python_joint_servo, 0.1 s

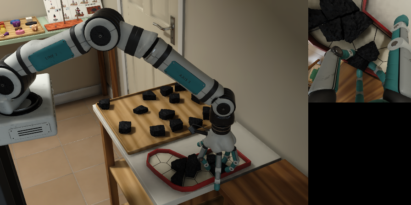R joints 25 57 71 1 52 -16, 661 -273 35, 0 1 -100, 99 -15 0, 49, tips 0 -32 147, 108 -35 133, 19 27 147, -19 27 147, -106 -34 135. Torso joints 680. Base. Camera 217 -1089 849, 23 82 -52, 96 -29 -3
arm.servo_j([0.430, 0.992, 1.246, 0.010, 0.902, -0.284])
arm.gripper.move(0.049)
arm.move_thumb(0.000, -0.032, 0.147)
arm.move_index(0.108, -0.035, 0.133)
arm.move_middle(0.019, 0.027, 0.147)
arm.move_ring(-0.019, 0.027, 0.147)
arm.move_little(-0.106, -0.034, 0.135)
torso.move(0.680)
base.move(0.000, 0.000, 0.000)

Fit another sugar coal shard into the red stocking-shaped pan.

arm.servo_j([0.430, 0.990, 1.247, 0.010, 0.903, -0.284])
arm.gripper.move(0.047)
arm.move_thumb(0.000, -0.031, 0.147)
arm.move_index(0.109, -0.035, 0.133)
arm.move_middle(0.019, 0.026, 0.147)
arm.move_ring(-0.018, 0.027, 0.147)
arm.move_little(-0.106, -0.035, 0.134)
